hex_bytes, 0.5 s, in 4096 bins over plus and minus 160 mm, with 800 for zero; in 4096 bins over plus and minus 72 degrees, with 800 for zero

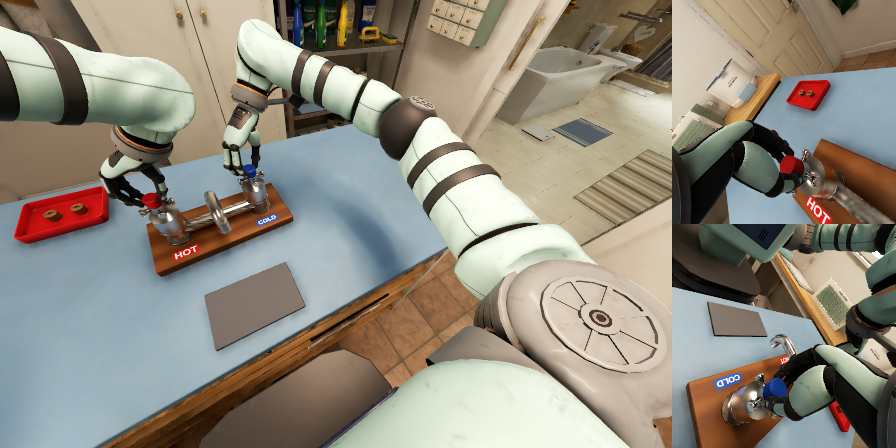R -158 319 380, 0 100 0, -51 0 -86, 20, tips 13 24 104, 20 56 105, 5 56 105. L -309 321 282, 0 100 -1, 97 0 24, 20, tips 13 -24 104, 20 -56 105, 5 -56 105. Base. Camera 465, 7 79 60, 100 -8 0

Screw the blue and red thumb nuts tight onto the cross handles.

80D7F48028097FFBD5F2D8008008007FF7EF7FC80C7EB7FB805800801803805BDAF027FF808803809803805800800800800800800
